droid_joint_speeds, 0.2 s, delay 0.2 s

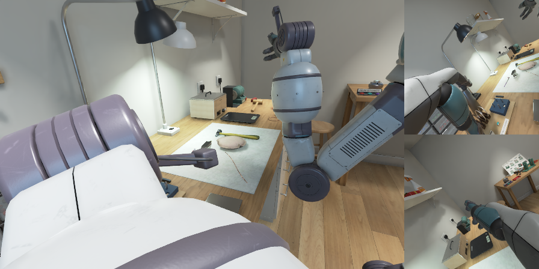R joints 62 -2 18 144 120 94 -102, 533 -524 384, 76 -53 -36, -57 -82 0, 0, tips 84 118 98, 33 101 129, 7 106 138. L joints 80 56 -45 112 87 -40 -15, 747 130 220, 29 -41 -86, -50 70 -50, 119, tips 21 14 152, 34 -130 154, 9 -130 154. Torso joints 375. Base. Camera 524 430 426, 25 -89 -38, -97 -24 -6

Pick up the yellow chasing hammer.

[0.00, 0.00, 0.00, 0.00, 0.00, 0.00, 0.00, 1.00, 0.000, 0.000, 0.000, 0.000, 0.000, 0.000, 0.000, 0.000, 0.000, 0.00, 0.00, 0.00, 0.00, 0.00, 0.00, 0.00, 0.00, 0.000, 0.000, 0.000, 0.000, 0.000, 0.000, 0.000, 0.000, 0.000, 0.000, -0.077, -0.177, -0.11]
